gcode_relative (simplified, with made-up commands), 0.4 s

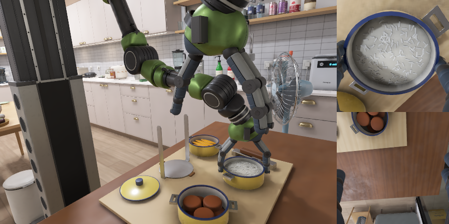R 682 -49 293, -1 0 -100, 100 0 -1, 126, tips 0 -75 146, 12 74 147, -12 74 147. L 633 217 54, 0 0 -100, 88 47 0, 109, tips 0 62 147, 12 -64 148, -12 -64 148. Base. Camera 831 -320 383, -64 72 -27, 76 65 -6

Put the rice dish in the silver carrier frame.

T1 G91 G1 X16.6 Y18.4 Z-42.2 A-1.4 B-7.4 C-17.9 S126.1
T2 G91 G1 X-19.6 Y-9.8 Z50.5 A-0.1 B0.2 C1.5 S94.3
T2 M100 (middle) 0.0 0.9 0.0
